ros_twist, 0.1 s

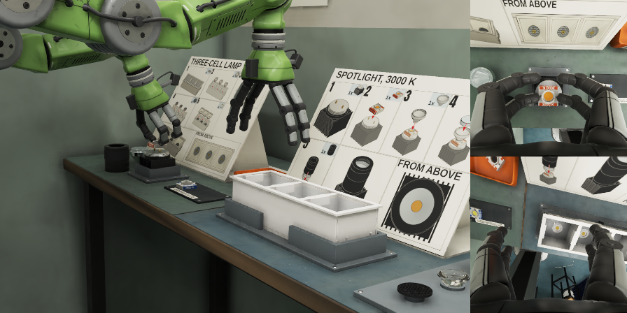R 502 -158 161, 4 3 -100, 17 -98 -3, 126, tips 18 -74 147, 18 74 147, -18 74 147, -18 -74 147. L 519 233 83, 37 -2 -93, -7 -100 0, 24, tips 19 20 131, 18 -20 131, -18 -22 131, -18 22 131. Camera -249 -1058 346, 59 78 -20, 80 -60 1

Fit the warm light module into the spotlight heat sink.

right_twist: {linear: {x: 0.000, y: 0.000, z: 0.000}, angular: {x: 0.00, y: 0.00, z: 0.00}}
right_gripper: {position: 0.126}
right_thumb: {thumb_x: 0.000, thumb_y: 0.000, thumb_z: 0.000}
right_index: {index_x: 0.000, index_y: 0.000, index_z: 0.000}
right_middle: {middle_x: 0.000, middle_y: 0.000, middle_z: 0.000}
right_ring: {ring_x: 0.000, ring_y: 0.000, ring_z: 0.000}
left_twist: {linear: {x: -0.002, y: 0.000, z: -0.019}, angular: {x: 0.00, y: 0.00, z: 0.00}}
left_gripper: {position: 0.024}
left_thumb: {thumb_x: 0.000, thumb_y: 0.000, thumb_z: 0.000}
left_index: {index_x: 0.000, index_y: 0.000, index_z: 0.000}
left_middle: {middle_x: 0.000, middle_y: 0.000, middle_z: 0.000}
left_ring: {ring_x: 0.000, ring_y: 0.000, ring_z: 0.000}
